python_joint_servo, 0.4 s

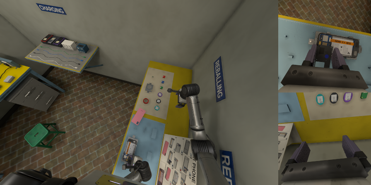R joints 28 16 -20 90 25 -110 109, 537 -224 1140, 1 1 -100, 100 3 1, 94. L joints -29 -3 -50 91 -48 -103 -41, 56 43 940, 3 59 -81, 100 -6 -1, 45. Torso joints 671. Base. Camera 221 13 1799, 43 10 -90, 22 -98 0
right.servo_j([0.491, 0.272, -0.351, 1.569, 0.433, -1.925, 1.906])
right.gripper.move(0.094)
left.servo_j([-0.510, -0.048, -0.876, 1.587, -0.832, -1.793, -0.710])
left.gripper.move(0.045)
torso.move(0.671)
base.move(0.000, 0.000, 0.000)

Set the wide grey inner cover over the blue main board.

left.servo_j([-0.510, -0.036, -0.873, 1.594, -0.828, -1.786, -0.710])
left.gripper.move(0.043)
